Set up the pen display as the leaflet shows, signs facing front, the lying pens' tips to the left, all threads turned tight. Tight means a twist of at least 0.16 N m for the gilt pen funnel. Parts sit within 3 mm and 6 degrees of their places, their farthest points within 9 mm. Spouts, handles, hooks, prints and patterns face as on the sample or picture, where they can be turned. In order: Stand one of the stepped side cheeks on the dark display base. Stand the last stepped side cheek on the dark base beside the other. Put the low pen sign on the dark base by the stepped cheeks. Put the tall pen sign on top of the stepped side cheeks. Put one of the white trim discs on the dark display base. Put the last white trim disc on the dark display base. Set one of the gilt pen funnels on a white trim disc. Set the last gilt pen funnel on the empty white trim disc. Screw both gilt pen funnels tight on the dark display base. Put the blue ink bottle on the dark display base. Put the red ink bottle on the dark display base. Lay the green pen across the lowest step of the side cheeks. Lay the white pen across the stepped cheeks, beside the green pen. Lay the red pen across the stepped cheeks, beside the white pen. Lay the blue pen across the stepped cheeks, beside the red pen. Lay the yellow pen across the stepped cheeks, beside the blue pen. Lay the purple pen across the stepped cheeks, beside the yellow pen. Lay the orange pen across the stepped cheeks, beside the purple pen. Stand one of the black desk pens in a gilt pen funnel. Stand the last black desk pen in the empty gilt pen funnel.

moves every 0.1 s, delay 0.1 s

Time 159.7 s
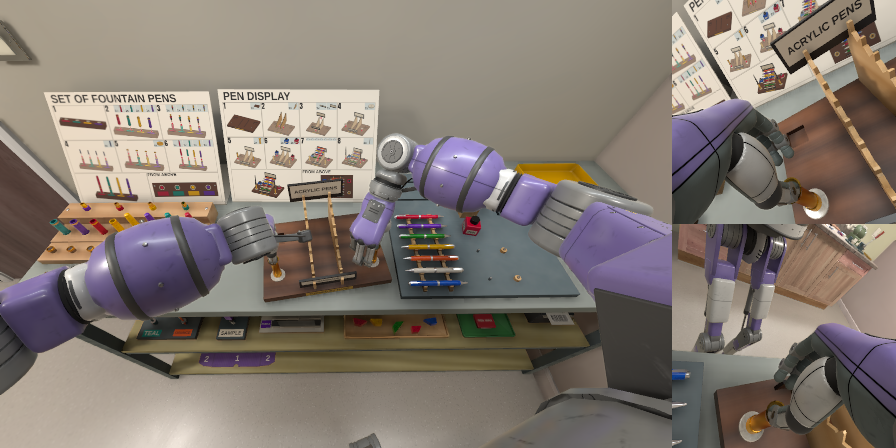C550 R519625334501600501429501429027t515526624i524568625m507568625r490540566e583566303 L465625334500600500507500400027t514474624i524432625m506432625r490460566e408562265 E479550

R495506509499554501500 L510506497500556500500t502502500
R497506509499552501500e530492480 L508505496500549499500t502503501
R499506509499549502500 L506505496500542499500
R500505508499545502500 L504505496500537499500
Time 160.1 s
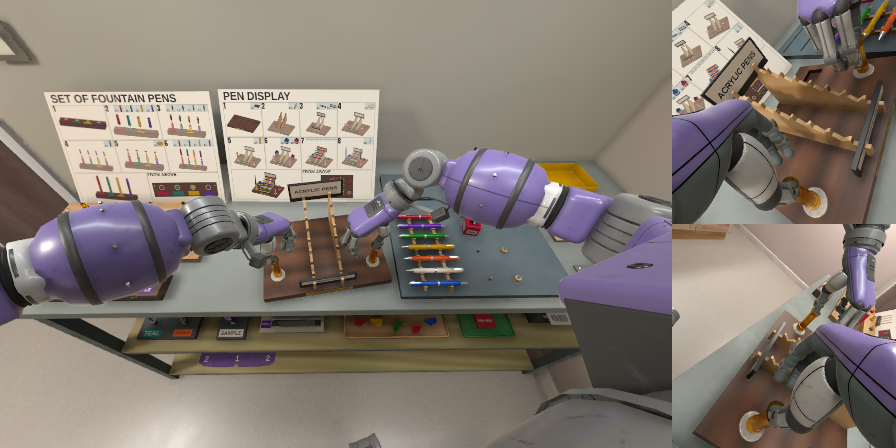C550 R517625338501600500400501504026t515527624i524568625m507568625r490540566e595563295 L469625333499600499434499425027t514473624i524432625m506432625r490460566e403550267 E479550

R501505507500540502500t500497501 L503505496500533499500t503504502
R501505506500536502500 L502505496501532499500
R502505506500534502500t500496501 L503505495501534499500
R503505506500534502500t501496502 L502505493500539499500t501504501
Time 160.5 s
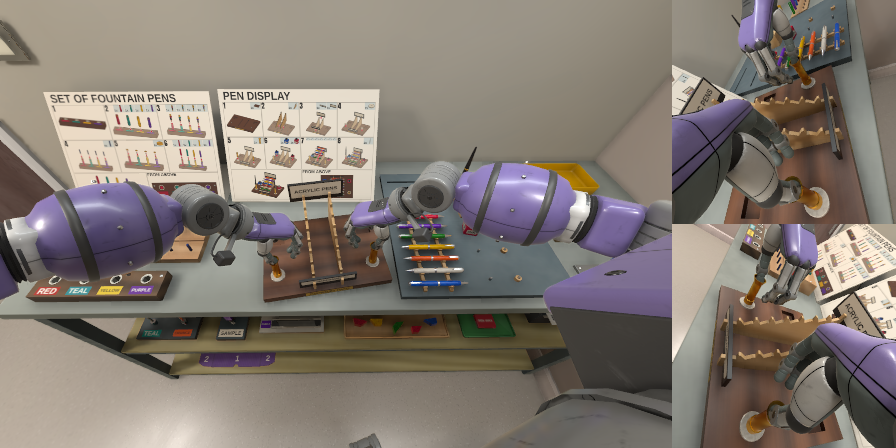C550 R518625341501600500412501548027t514526624i524568625m507568625r490540566e600562291 L471625331499600500409499458027t516473624i524432625m506432625r490460566e406550269 E479550

R505505505500536501500t501496502 L501505491499546500500t501505501
R506505505500539501500 L500505489500553499500t500505501
R507505505500545501500t501495501 L498505488500559499500t500506501e541506523
R509505504500551501500t501494501 L496505488499562499500t500507501e549500526
